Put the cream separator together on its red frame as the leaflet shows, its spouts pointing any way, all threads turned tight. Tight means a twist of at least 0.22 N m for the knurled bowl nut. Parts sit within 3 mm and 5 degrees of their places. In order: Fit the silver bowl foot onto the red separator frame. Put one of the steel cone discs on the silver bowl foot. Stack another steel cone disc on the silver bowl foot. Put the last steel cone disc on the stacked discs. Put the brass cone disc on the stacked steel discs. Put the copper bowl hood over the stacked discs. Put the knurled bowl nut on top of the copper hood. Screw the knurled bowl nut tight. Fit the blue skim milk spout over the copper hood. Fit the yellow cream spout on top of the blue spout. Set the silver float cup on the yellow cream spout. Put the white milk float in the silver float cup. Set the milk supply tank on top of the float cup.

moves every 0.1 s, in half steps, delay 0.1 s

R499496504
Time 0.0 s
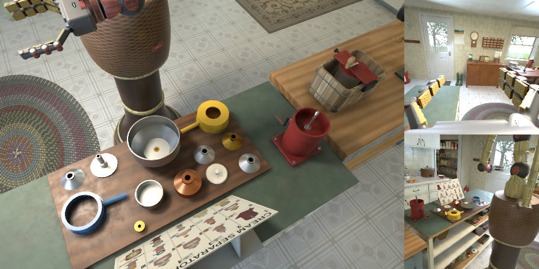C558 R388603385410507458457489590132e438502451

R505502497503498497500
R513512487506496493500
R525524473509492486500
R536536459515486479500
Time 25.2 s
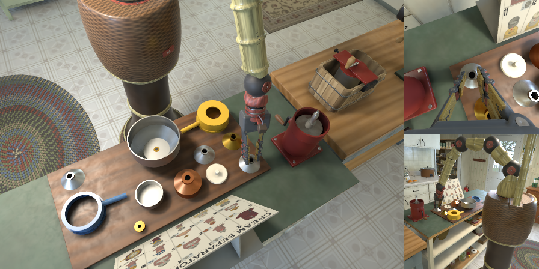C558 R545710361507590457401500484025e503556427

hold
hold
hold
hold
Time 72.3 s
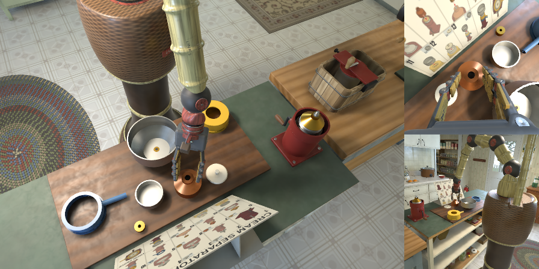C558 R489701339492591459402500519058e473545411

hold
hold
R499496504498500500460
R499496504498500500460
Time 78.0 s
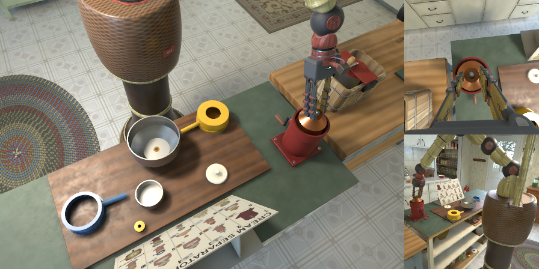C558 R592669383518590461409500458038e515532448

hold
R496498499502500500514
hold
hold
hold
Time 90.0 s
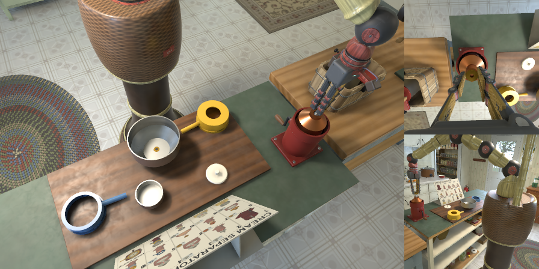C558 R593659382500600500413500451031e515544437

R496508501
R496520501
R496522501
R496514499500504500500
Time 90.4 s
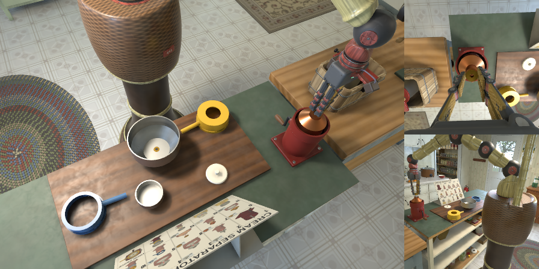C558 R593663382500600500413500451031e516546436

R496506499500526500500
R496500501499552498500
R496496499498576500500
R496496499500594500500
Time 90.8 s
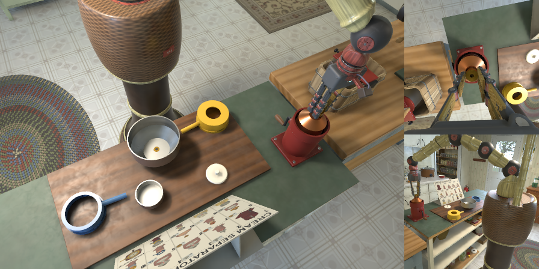C558 R593664382500600500401500485031e516547436

R496496499500602500500
R496496501500602500500
R494496501500602500500
R494496501500604500500
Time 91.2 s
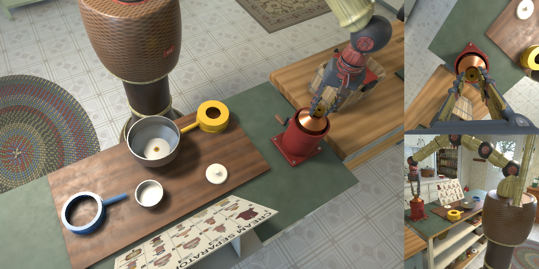C558 R593664382500600500418500558031e516547436

R494496501500604500500
R494496501500602502500
R493496503500602502500
R495496503500604500500
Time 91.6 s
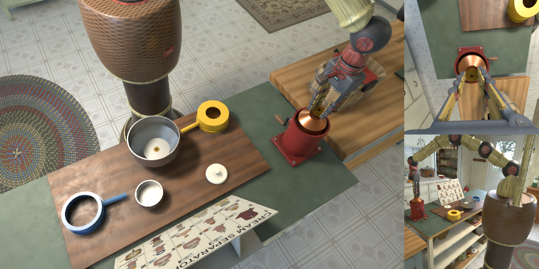C558 R593664381500600500473500596031e516547436

R495496503500604500500
R495496503500602502500
R495496503500602502500
R495496503498604500500
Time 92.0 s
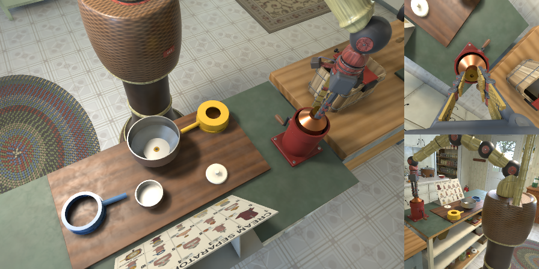C558 R593664381500600501557500582031e516547436

R495496503498604500500
R495496503500602502500
R497496503500602502500
R497496503500604502500
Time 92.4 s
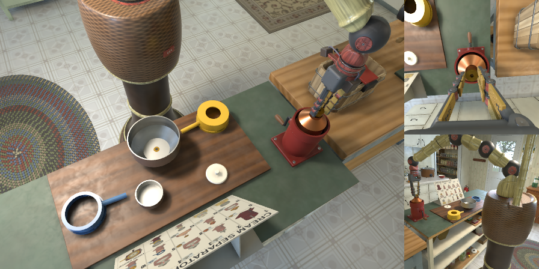C558 R593664381500600500596500527031e516547436

R497496503500604500500
R497496503500602500500
R497496503500602500500
R499494504500604500500
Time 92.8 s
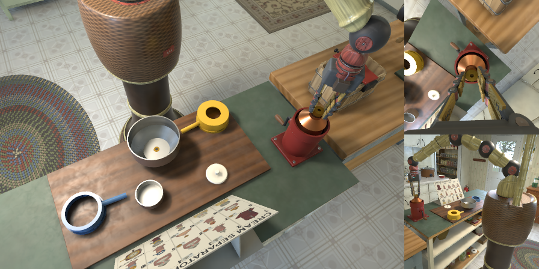C558 R593665382500600500582500443031e516547436

R500494502500604500500
R500494502500602500500
R500494502500602500500
R498494501500600500500
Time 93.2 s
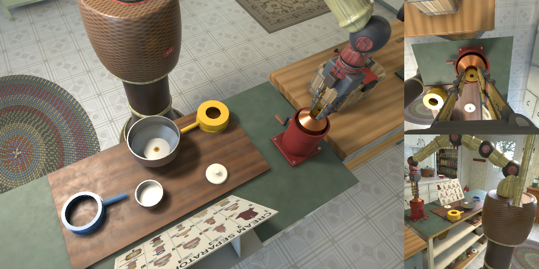C558 R593665382500600500528500404031e516547436

R498494501500586500500
R498494501500566500500
R498494501500538500500
hold
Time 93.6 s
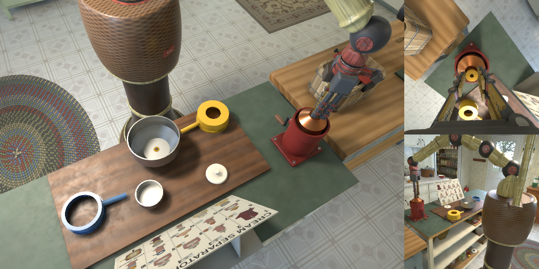C558 R593665382500600500469500405031e516547436

hold
hold
R498494501500500500512
hold
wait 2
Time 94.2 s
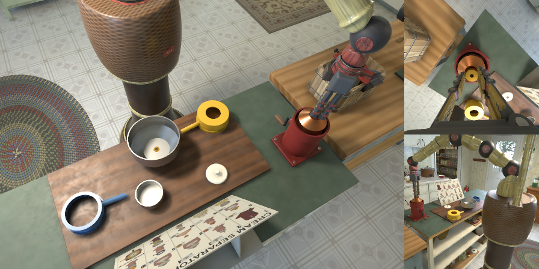C558 R593665382500600500468500405032e516547436

hold
hold
hold
hold
R496498499500486500500
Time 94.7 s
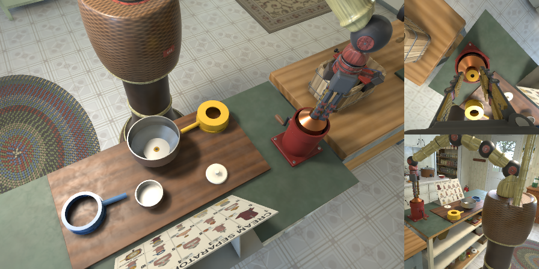C558 R593664382500600500468500405043e516548436

R496498499500460500500
R496496501500432498500
R496496501500410498500
R494496501500398500500
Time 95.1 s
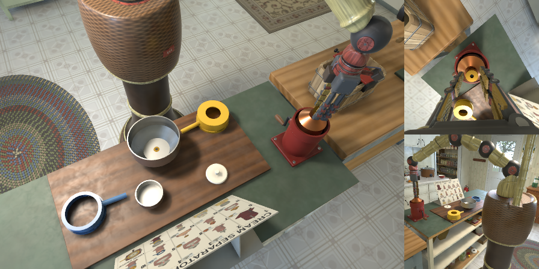C558 R593664382500600500506500400043e516547436

R496496501500394500500
R496494501500392498500
R496494501500392498500
R496496499500394500500
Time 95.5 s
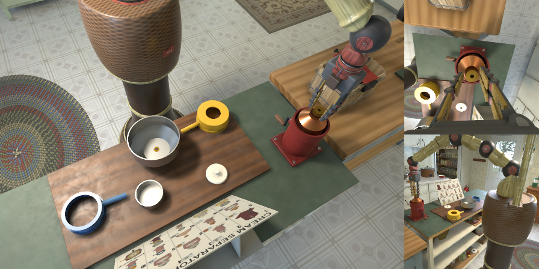C558 R593664382500600500582500443043e515547437

R496498499500394500500
R496498501502394500500
R496496501502394500500
R496496499500394500500
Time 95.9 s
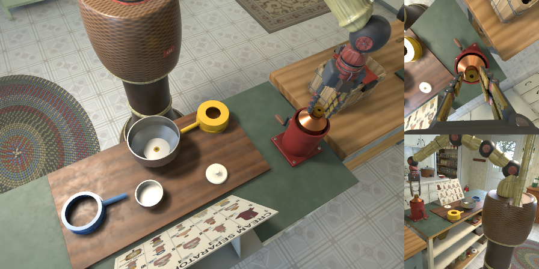C558 R593664382500600500600500510043e516548436

R494496499500394498500
R496496501500394498500
R496496501500394500500
R496496499500392500500
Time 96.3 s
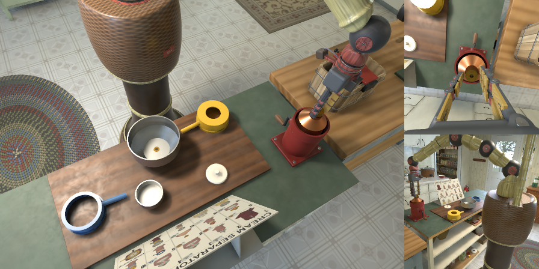C558 R593664382500600500562500579043e516547436

R496496499500392500500
R496496499500394500500
R496496499500394500500
R496496501502394500500
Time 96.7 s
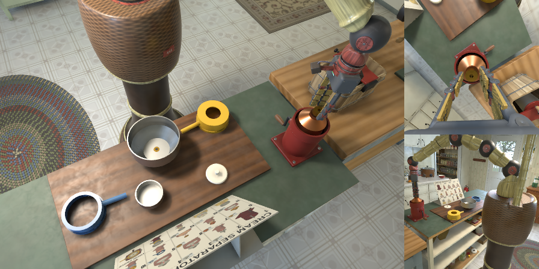C558 R593664382500600500485500599043e516548436

R498496501502394500500
R498496500500394498500
R498496500500394498500
R496494501500394498500
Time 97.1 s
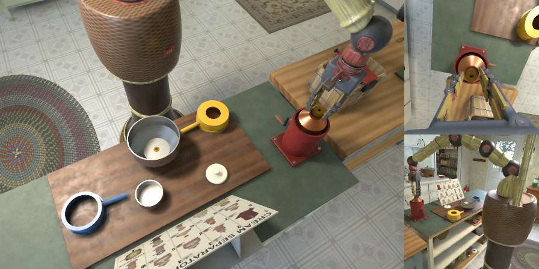C558 R593664382500600500418500558043e516548436

R496496501500394498500
R496496501500394500500
R496496501500392500500
R498496501500402500500
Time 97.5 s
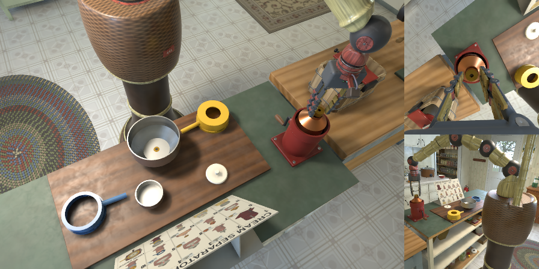C558 R593664382500600500404500471043e516548437

R496498501500420500500
R496498501500448500500
R496496499502478499500
hold
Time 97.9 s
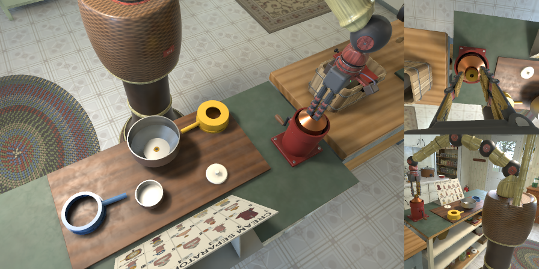C558 R594664382500600500424500435043e516548436

R496496501500500500500
hold
hold
hold
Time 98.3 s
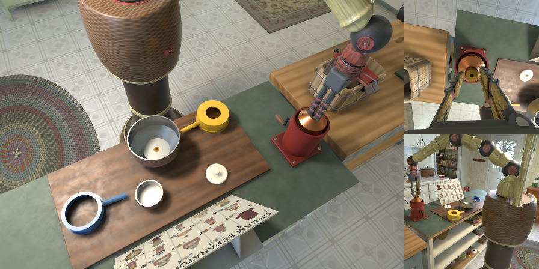C558 R593664382500600500424500435043e516548437

hold
R494496499
hold
hold
Re510508492
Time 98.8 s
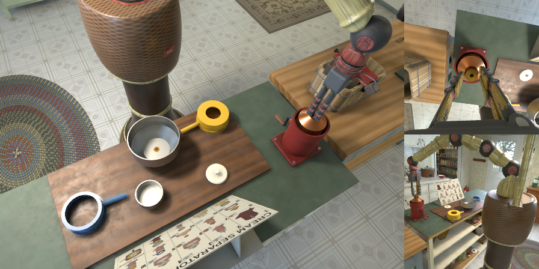C558 R593664382500600500424500435043e516548436

Re510508492
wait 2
R496496501500500500460
R496496501500500500460
R496496501500500500460
hold
R496496499500500498460
R496496499500500498465
hold
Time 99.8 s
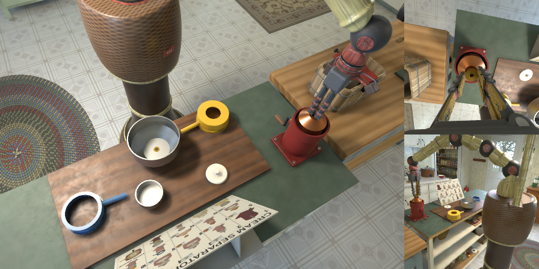C558 R593664382500600500424500435031e515548436

hold
R496496501500504500500
R496496501500526500500
R496496501500554500500
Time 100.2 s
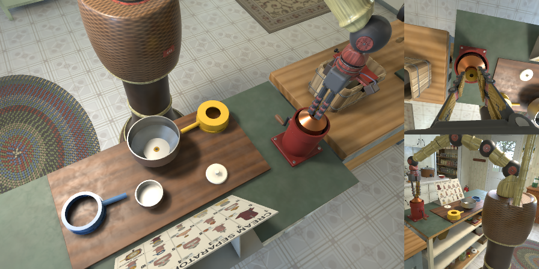C558 R593664382500600500419500441031e515548436

R496496499500580500500
R496496499500598500500
R496496499498606501500
R496496499500606502500
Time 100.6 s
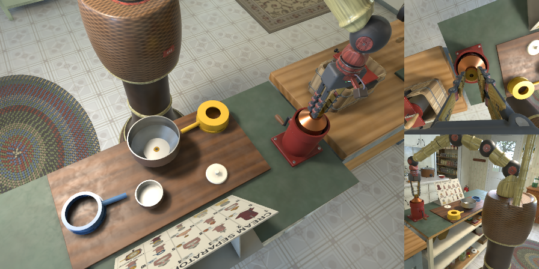C558 R593664382500600500400500496031e515548436

R494496499500606500500
R494496499500606500500
R494496499500608502500
R494496501500608502500
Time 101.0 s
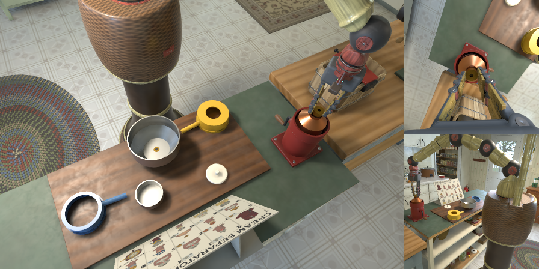C558 R593664382500600500436500577031e515548436

R494496501500606502500
R494496501500606502500
R492496500500606502500
R492496500500606500500
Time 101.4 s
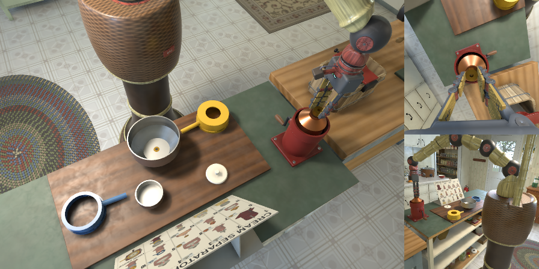C558 R593664382500600500501500600031e515548436

R491496502500608502500
R493496503500608502500
R493496503500606502500
R493496503500606502500
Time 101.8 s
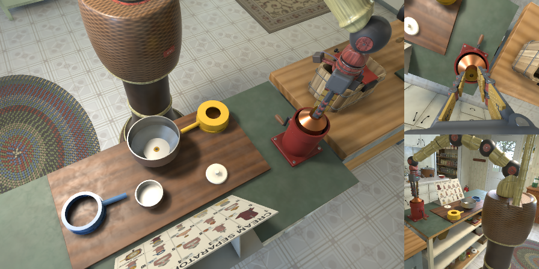C558 R593664381500600500573500568031e515548436

R493496503500606502500
R493496503500606502500
R493496503500608502500
R495496503500608502500
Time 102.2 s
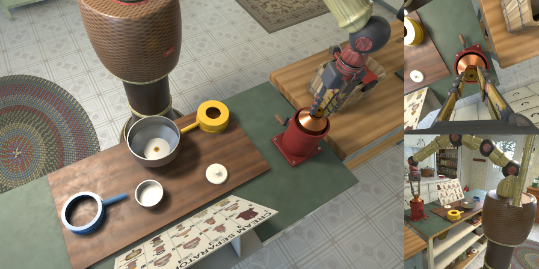C558 R593664381501600500599499484031e515548437

R495496503500606502500
R495496503500606502500
R495496503502606500500
R495496503502606500500
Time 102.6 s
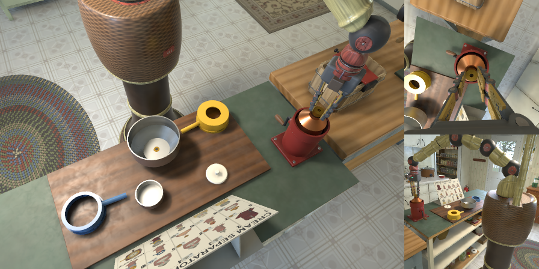C558 R593664382501600500557499418031e515548437

R497496503500608502500
R497496503500604502500
R498496501500588500500
R498496501500568500500
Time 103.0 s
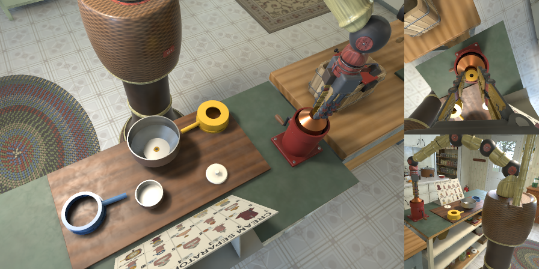C558 R593665382500600500485500401031e515548437

R498496501500538500500
R498496501500514500500
hold
hold
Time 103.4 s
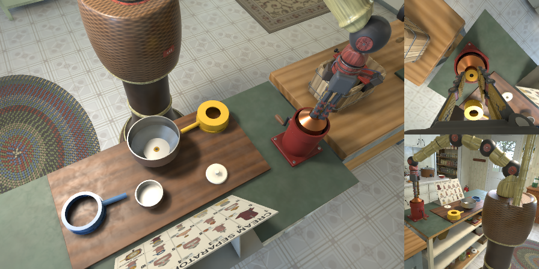C558 R593665382500600500468500405031e515549437

R498496501500498500512
hold
hold
hold
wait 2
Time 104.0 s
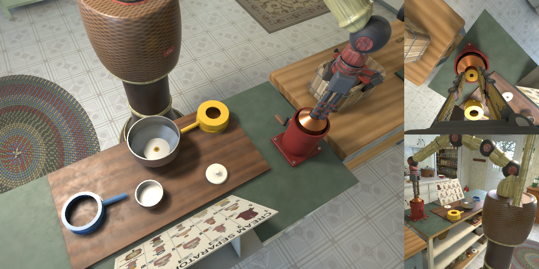C558 R593665382500600500468500405040e516549437

hold
hold
R494496499500496500500
R496496501500474500500
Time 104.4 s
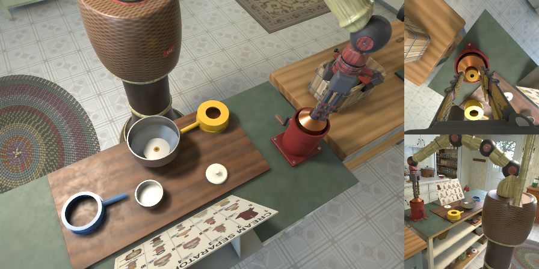C558 R593665382500600500469500405043e515549437

R496496501500446498500
R496496501500420498500
R496496501500402500500
R496496501502394500500
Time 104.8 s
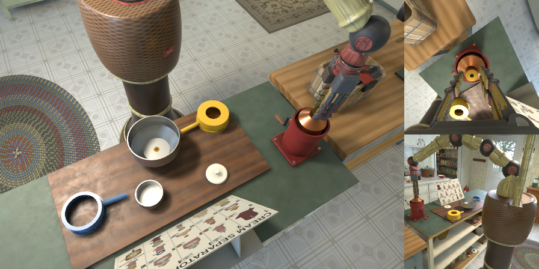C558 R593665382500600500515500401043e515548437

R496496501502394500500
R496496499500394498500
R496496499500392498500
R494496501500392500500
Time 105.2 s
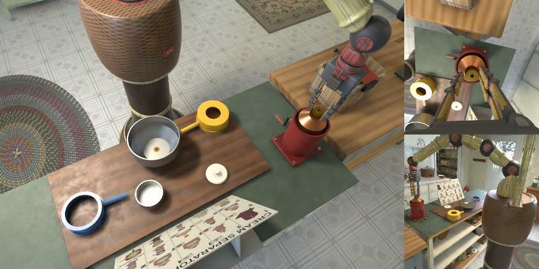C558 R593664382500600500587500452043e515548437

R494496501500394500500
R496496501500394500500
R496496499502394500500
R496498499502394500500
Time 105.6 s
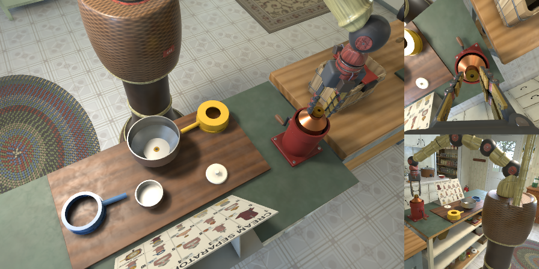C558 R593664382500600500595500530043e515549437

R496498499500394498500
R496496501500394498500
R496494501500392500500
R496496501500392500500
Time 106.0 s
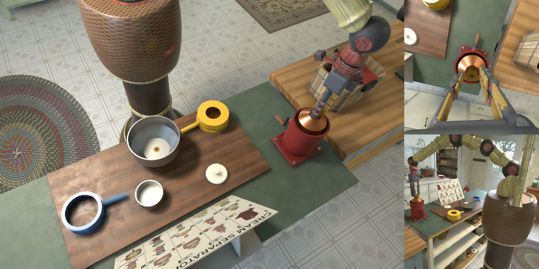C558 R593664382500600500544500590043e515548437

R496498499500394500500
R496498499500394500500
R496496499500394500500
R496496501502394499500
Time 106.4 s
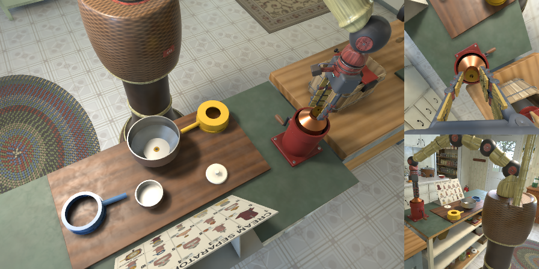C558 R593665382500600500475500597043e515549437

R498496501502394499500
R496496499500392500500
R498496500500392500500
R498496501500394498500
